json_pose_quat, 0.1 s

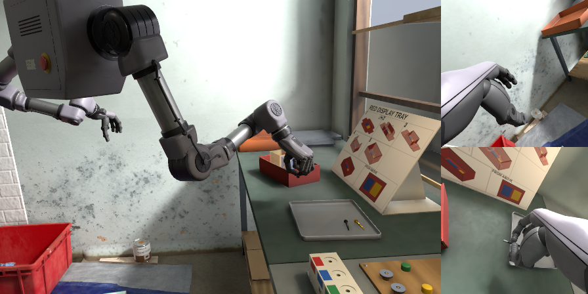R 466 -424 87, -1 9 -100, 29 -95 -9, 0, tips 16 37 108, 21 51 110, 5 44 66, -12 42 59, -27 39 53. L 350 411 171, 22 9 -97, -91 -35 -24, 70, tips 15 -4 124, 24 -89 125, 5 -89 125, -15 -90 122, -37 -90 109. Base. Camera -450 -878 450, 74 62 -25, 63 -77 -5
{"right": {"position": [0.466, -0.424, 0.087], "rotation": [0.043, -0.988, -0.146, -0.002], "gripper": 0.000, "thumb": [0.016, 0.037, 0.108], "index": [0.021, 0.051, 0.110], "middle": [0.005, 0.044, 0.066], "ring": [-0.012, 0.042, 0.059], "little": [-0.027, 0.039, 0.053]}, "left": {"position": [0.350, 0.411, 0.171], "rotation": [0.100, -0.817, 0.563, -0.068], "gripper": 0.070, "thumb": [0.015, -0.004, 0.124], "index": [0.024, -0.089, 0.125], "middle": [0.005, -0.089, 0.125], "ring": [-0.015, -0.090, 0.122], "little": [-0.037, -0.090, 0.109]}, "base": [0.000, 0.000, 0.000]}

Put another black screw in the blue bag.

{"right": {"position": [0.512, -0.394, 0.100], "rotation": [0.031, -0.976, -0.216, -0.004], "thumb": [0.016, 0.041, 0.107], "index": [0.021, 0.048, 0.108], "middle": [0.005, 0.044, 0.067], "little": [-0.027, 0.038, 0.054]}, "left": {"position": [0.350, 0.411, 0.170], "thumb": [0.015, -0.005, 0.124], "index": [0.025, -0.089, 0.125]}}
